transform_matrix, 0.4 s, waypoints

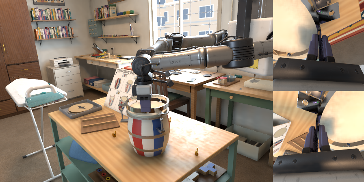R 643 41 240, 0 0 -100, 33 94 0, 8. L 704 215 237, -1 -1 -100, 33 94 -1, 8. Base. Camera 894 944 536, -20 -94 -29, -97 23 -7
right matrix: -0.944 0.331 -0.003 0.643 0.331 0.944 0.005 0.041 0.004 0.003 -1.000 0.240; gripper: 0.008
left matrix: -0.944 0.330 -0.012 0.704 0.330 0.944 -0.006 0.215 0.009 -0.010 -1.000 0.237; gripper: 0.008
base: 0.000 0.000 0.000

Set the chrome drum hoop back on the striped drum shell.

right matrix: -0.947 0.323 -0.003 0.644 0.323 0.947 0.005 0.040 0.004 0.003 -1.000 0.230; gripper: 0.000
left matrix: -0.947 0.321 -0.008 0.704 0.321 0.947 0.001 0.217 0.008 -0.001 -1.000 0.229; gripper: 0.000
